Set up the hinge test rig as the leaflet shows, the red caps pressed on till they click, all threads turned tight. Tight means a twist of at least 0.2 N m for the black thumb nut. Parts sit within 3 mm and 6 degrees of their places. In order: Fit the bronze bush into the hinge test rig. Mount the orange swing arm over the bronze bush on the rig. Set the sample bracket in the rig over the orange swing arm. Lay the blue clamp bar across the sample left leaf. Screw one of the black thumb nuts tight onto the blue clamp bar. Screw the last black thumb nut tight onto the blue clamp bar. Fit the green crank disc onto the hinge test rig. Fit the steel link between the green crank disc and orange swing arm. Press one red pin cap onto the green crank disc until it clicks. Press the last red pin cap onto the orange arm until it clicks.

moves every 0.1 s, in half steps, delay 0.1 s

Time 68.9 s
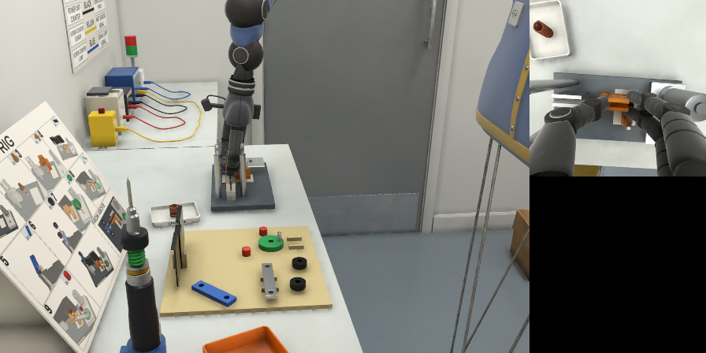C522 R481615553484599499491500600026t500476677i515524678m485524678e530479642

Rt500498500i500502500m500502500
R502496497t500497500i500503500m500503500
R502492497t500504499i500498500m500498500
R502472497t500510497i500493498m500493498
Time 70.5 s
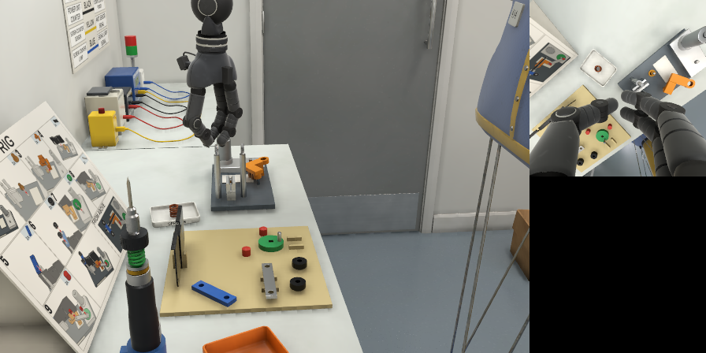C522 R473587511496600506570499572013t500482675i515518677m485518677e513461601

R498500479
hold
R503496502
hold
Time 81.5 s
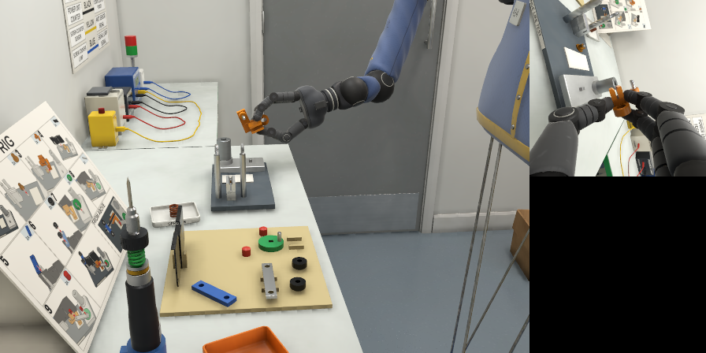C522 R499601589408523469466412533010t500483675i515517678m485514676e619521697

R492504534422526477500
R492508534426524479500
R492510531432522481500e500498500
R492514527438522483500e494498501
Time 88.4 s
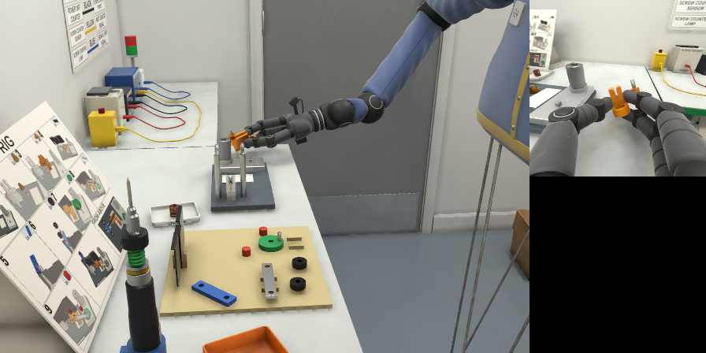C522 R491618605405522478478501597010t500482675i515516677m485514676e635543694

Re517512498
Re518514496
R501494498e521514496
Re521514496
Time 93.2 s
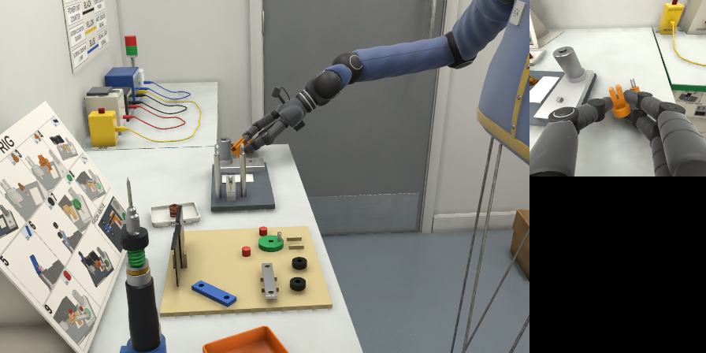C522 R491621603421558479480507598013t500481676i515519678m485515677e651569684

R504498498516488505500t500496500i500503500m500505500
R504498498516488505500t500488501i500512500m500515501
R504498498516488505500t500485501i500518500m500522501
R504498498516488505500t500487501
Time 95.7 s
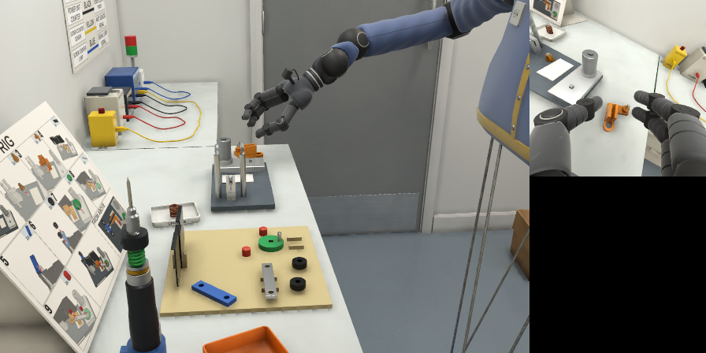C522 R495607605421558479458474587050t500463677i515536678m485536678e650547693

hold
R501496496502500501500
R501496496502498501500
R500498493503498500500
R500498493503498500500
R499496492502496501500e502508497
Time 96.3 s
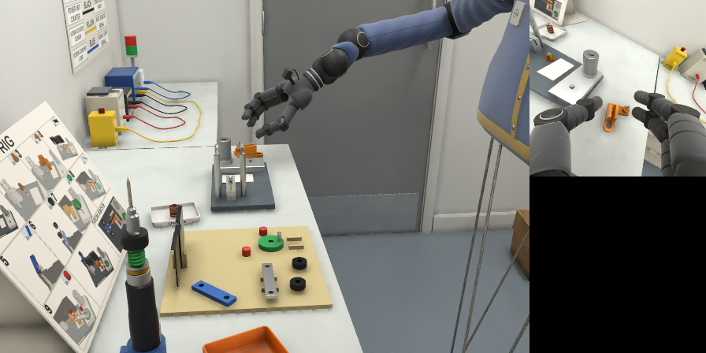C522 R495607604421558479457473586050t500463677i515536678m485536678e649547693

R499496492503496502500e505510496
R500496490504496501500e501508498
R498496489504496501500e500506500
R498498489504494501500
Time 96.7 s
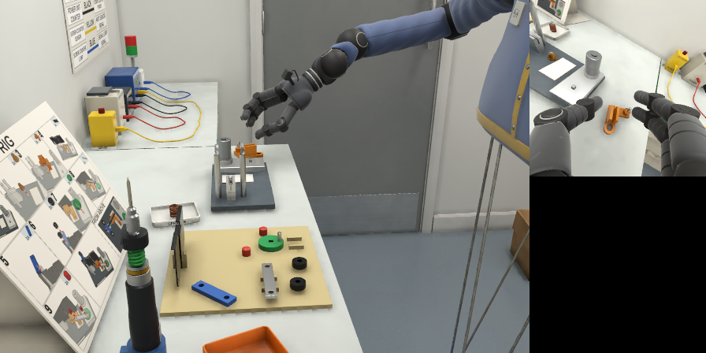C522 R495606603421558478455471585050t500463677i515536678m485536678e648548692

R500496487504494501500
R500496487504494501500
R498496486506494502500
R496496485506492502500
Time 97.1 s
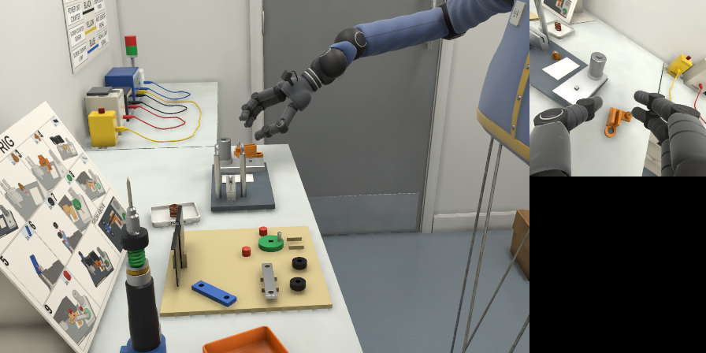C522 R494606600422558477451467581050t500463677i515536678m485536678e645548693

R498496483506492502500
R499496484506492502500
R498496483508492503500
R498496483508492503500
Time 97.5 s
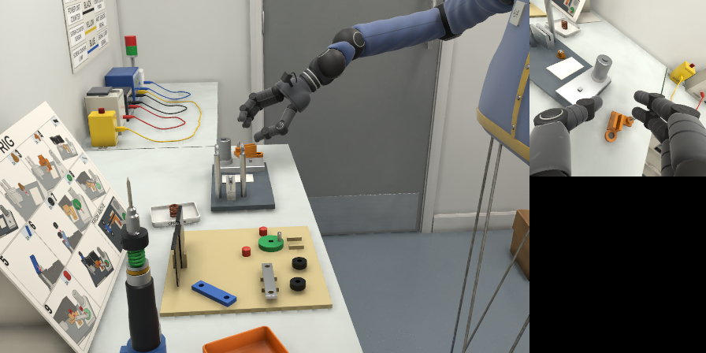C522 R493606597423558475447463576050t500463677i515536678m485536678e643549692

R498494483508490503500
R498496483509490502500e488492503
R496496482509490502500e485492504
R496496482509488502500e488494503
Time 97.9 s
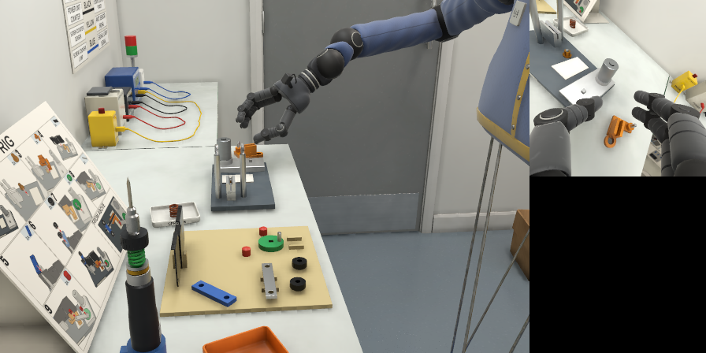C522 R492606594423558473443457570050t500463677i515536678m485536678e639549692

R499496482510488503500e488494503
R499494482509490504500e489494502
R497494480509488504500e487494500
R496494482510488503500e485490504
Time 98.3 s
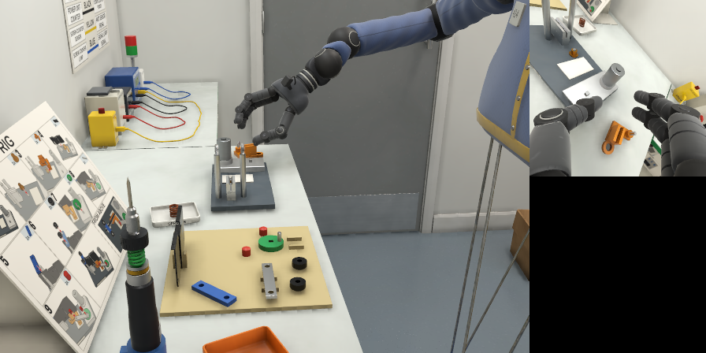C522 R491605590424558471438451562050t500463677i515536678m485536678e636549692

R497494480512488504500e483488502
R499494482512486504500e486488502
R499494482512486504500e485486504
R499496482512488504500e485488504
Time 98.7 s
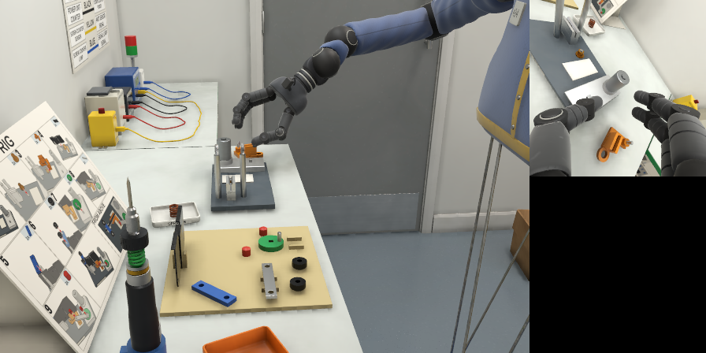C522 R491605587425559469435445552050t500463677i515536678m485536678e633548693

R499494482512486504500e483486502
R498494483514486505500e485486504
R498494483514486505500e485484504
R499494484514486505500e485482504
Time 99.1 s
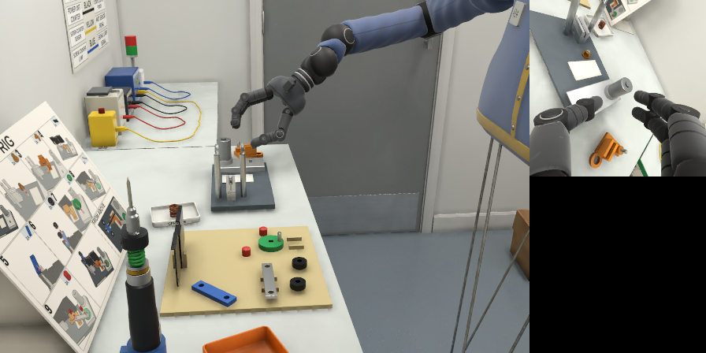C522 R490604583427560467432437537050t500463677i515536678m485536678e627547693

R501494486514486505500e486484502
R501494486514486505500e486484502
R498492486515484504500e482480504
R498494486516484505500e482480504
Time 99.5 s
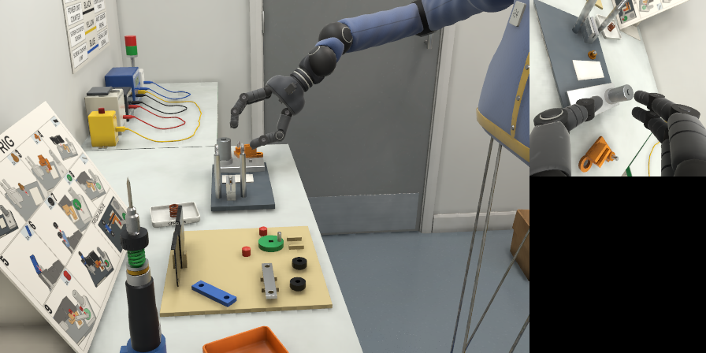C522 R489604580428561466431431523050t500463677i515536678m485536678e623544693

R498494489515486506500e488480503
R500494490515486506500e489480504
R502494491516484505500e488480503
R502494491516484505500e488480503
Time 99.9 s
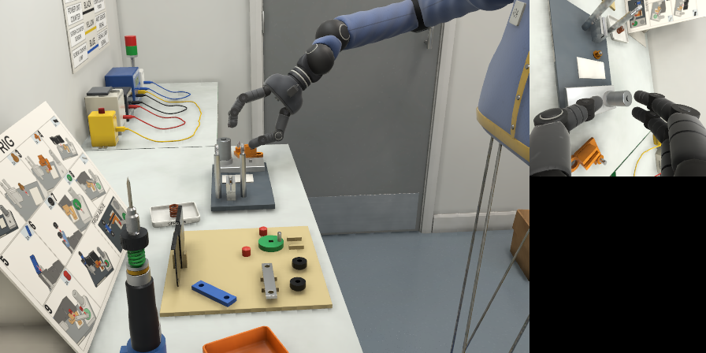C522 R489603578429561465432427509050t500463677i515536678m485536678e620542693

R500494493516486505500e486480502
R500494493516486505500e490478507
R500494493515484506500e492476504
R502494494518484506500e491476506
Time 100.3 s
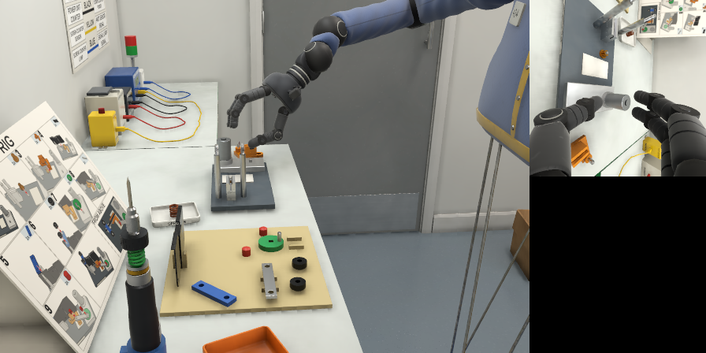C522 R488602577431563465436424489050t500463677i515536678m485536678e616538694

R502494497518484506500
R501494498516484505500e495480504
R501494498516486505500e490476503
R500492500516486505500
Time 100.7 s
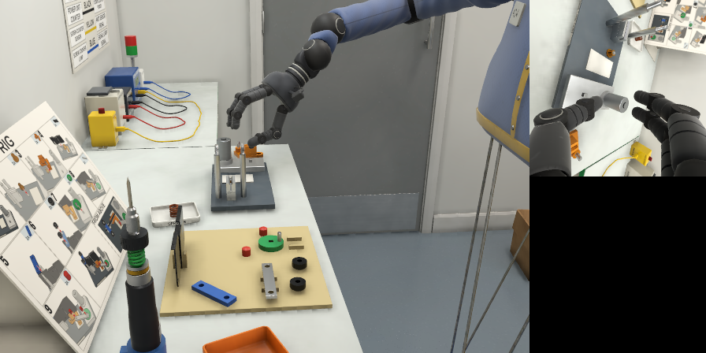C522 R489602577433565465441424472050t500463677i515536678m485536678e613534694

R502494501516486505500e496478505
R503494502518486506500
R503494502518486506500e496476505
R503496502516486505500
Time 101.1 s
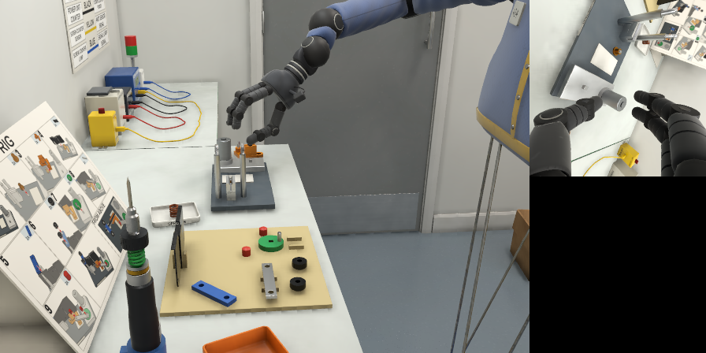C522 R488601577433566466448426458050t500463677i515536678m485536678e612532694

R501492506516484505500e499474504
R502494507516484505500e499470504
R502494507518486506500
R502494507518486506500e502482504
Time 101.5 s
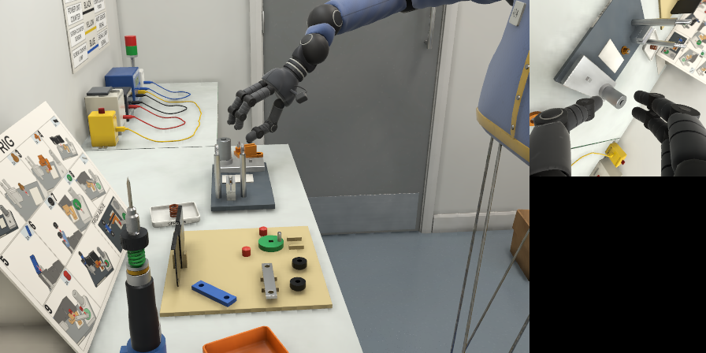C522 R489601579435568467458431441050t500463677i515536678m485536678e610526695

R504494508516486505500
R503494510516488505500e504478505
R504496508516488505500e500478503
R503492510516488505500e503480502
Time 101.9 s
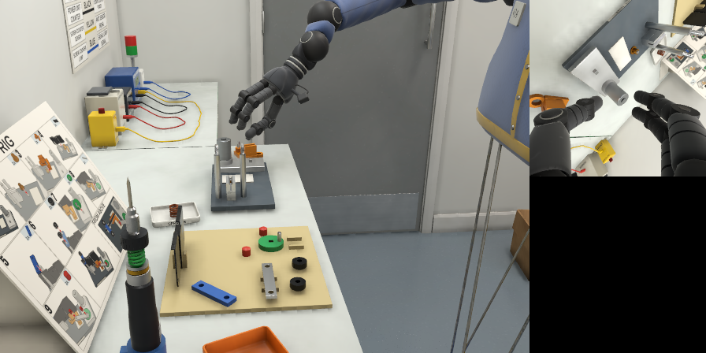C522 R489600582435570470467438429050t500463677i515536678m485536678e610522695

R504494511515486504500e509482504
R504496511515486504500e508482503
R504494511515488504500e506484502
R503494512516488505500e508484503
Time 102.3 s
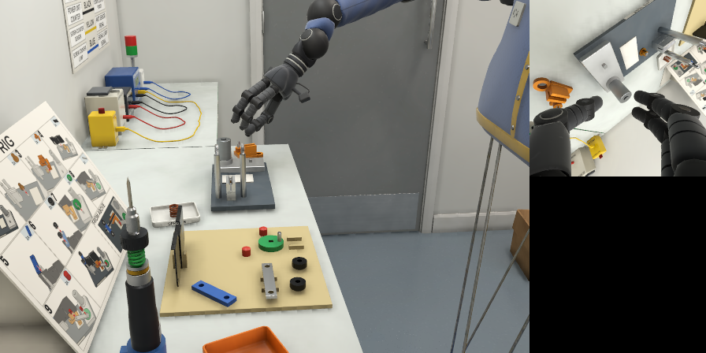C522 R490600584436571471477446419050t500463677i515536678m485536678e611519696

R503496512516488505500e508484503
R503494512515488504500e508484503
R506494512513490502500e509484504
R506494512515490504500e509486504
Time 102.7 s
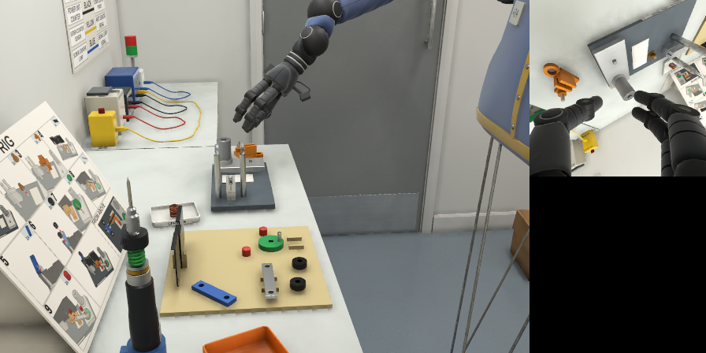C522 R490599588436572473486455412050t500463677i515536678m485536678e611515696

R504494511515488504500e509490502
R504494511513488502500e510490503
R506496512513490502500e510490503
R503494512512490504500e512488501
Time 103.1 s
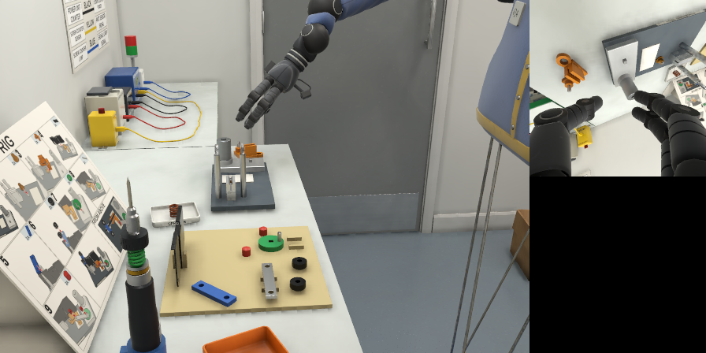C522 R491598591437574475495464407050t500463677i515536678m485536678e612513696

R504496511512490504500e512490501
R506496512513490502500e510490503
R506496512512490501500
R504496511512492501500
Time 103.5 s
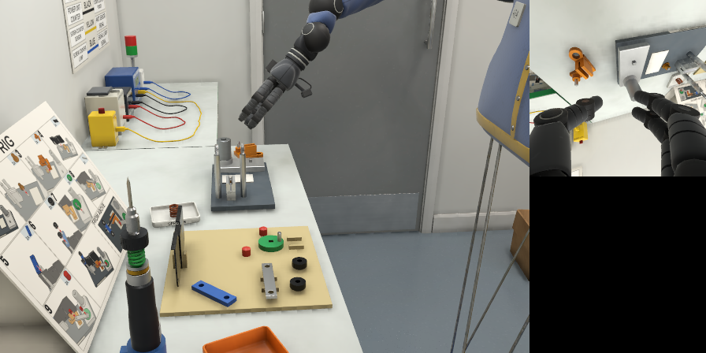C522 R491598594437574477503473404050t500463677i515536678m485536678e614511697

R506496509510492503500
R506494509510492503500
R506496509510492503500e509490502
R504496508509492502500e509488502
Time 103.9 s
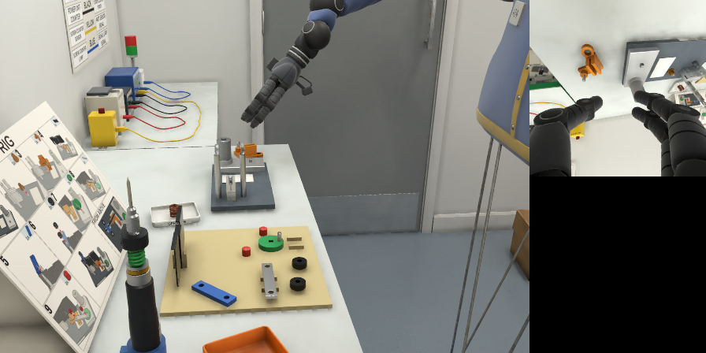C522 R492598597437575479509481402050t500463677i515536678m485536678e615510697

R504494508510490503500e512490504
R506496509512492501500
R507498508509494502500
R505496506507494500500
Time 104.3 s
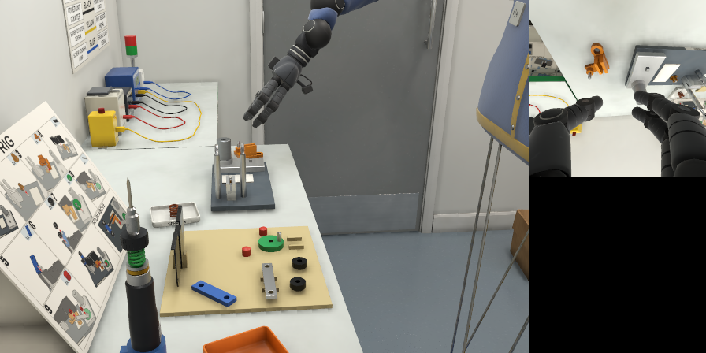C522 R493598599438576481516488402050t500463677i515536678m485536678e617509697

R504496508507492500500
R504496508507492500500
R505496506507494500500
R505496504506496502500e506494502
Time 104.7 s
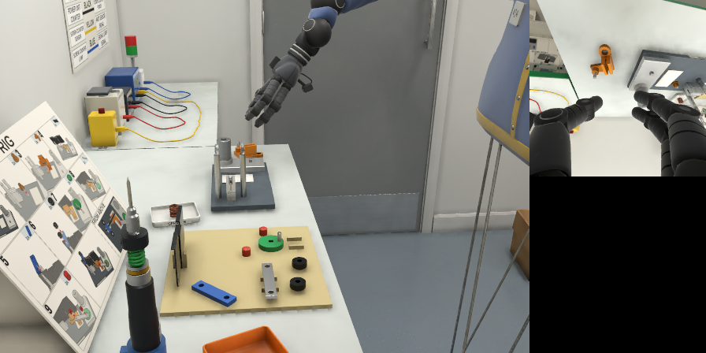C522 R494598601438576481521493402050t500463677i515536678m485536678e618509697

R505496504506496502500
R504496505506494502500
R505498504507494500500
R505498504506496502500
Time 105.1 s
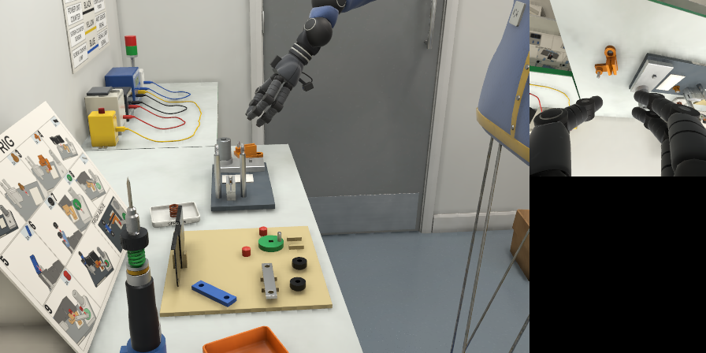C522 R494598603438577482525498403050t500463677i515536678m485536678e619508698

R503496502504496501500
R504496501504496501500
R504496501504496501500
R503498502
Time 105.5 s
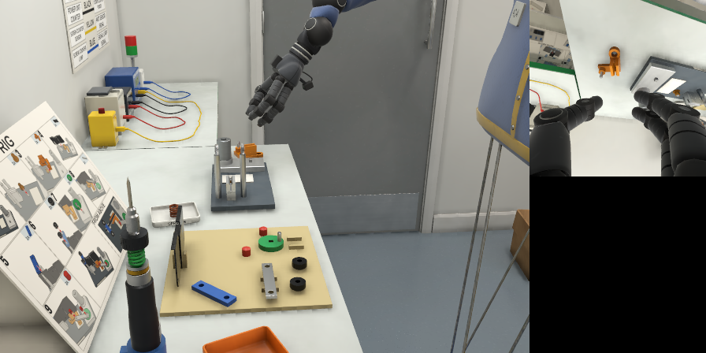C522 R495598603438577483528502404050t500463677i515536678m485536678e620508698

R503498502503498500500
R504498501503498500500
R503496500503498500500
R503496500502498501500
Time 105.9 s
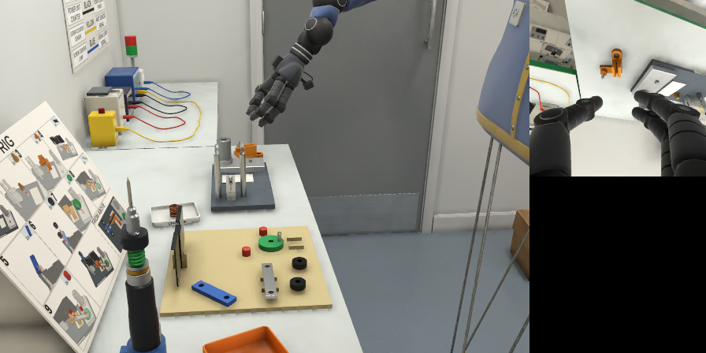C522 R495598604439577484530504405050t500463677i515536678m485536678e620508698

R503496500502498501500
Re504494501
hold
hold
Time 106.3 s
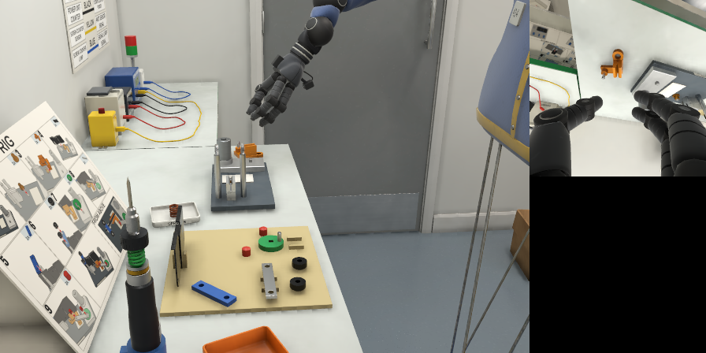C522 R495597605439577484531505405050t500463677i515536678m485536678e620507698

hold
hold
R498498499504492498500t500504500i500497500m500497500
R497502498508484496500t500503499i500499500m500499500
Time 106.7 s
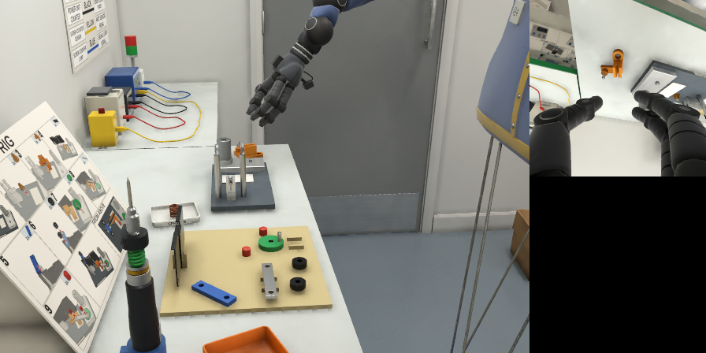C522 R495598605439578483532505405050t500463677i515536678m485536678e620507698

R494504498512472494500t500507498i500495499m500495499
R490504497519460492500t500502500i500499500m500499500
R488508499524444488500t500506499i500495499m500496499
R487510498530430483500t500498501i500499501m500499501
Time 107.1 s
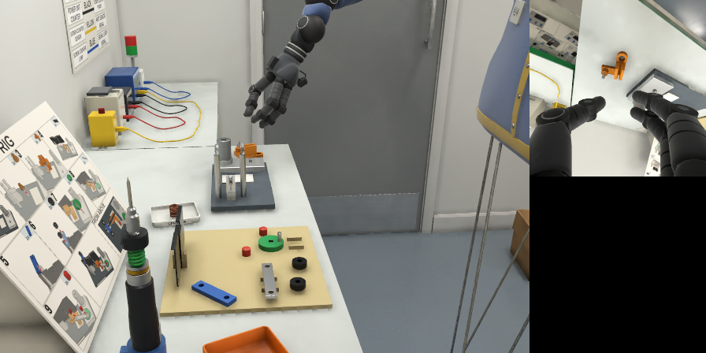C522 R494599604446582479550511414041t500469676i515533677m485532677e616506697

R487512498536420482500t500502500i500498500m500498500
R485512496540412480500t500497501i500500501m500500501e377442461
R488514496541408478500e364430451
R491508498548398476500e343418433
